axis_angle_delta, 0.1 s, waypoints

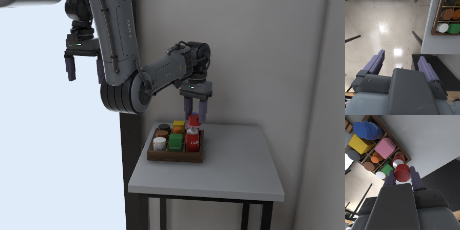R 418 -351 155, 0 0 -100, -34 -94 0, 42. L 320 -21 288, 0 0 -100, 0 -100 0, 94. Base. Camera -601 -572 555, 90 26 -35, 28 -96 0

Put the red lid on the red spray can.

right position: 1.0 1.0 -0.8; rotation: 0.87 -0.49 -0.01 0.2; gripper: 3.9
left position: 0.0 0.0 0.0
base: 0.0 0.0 0.0
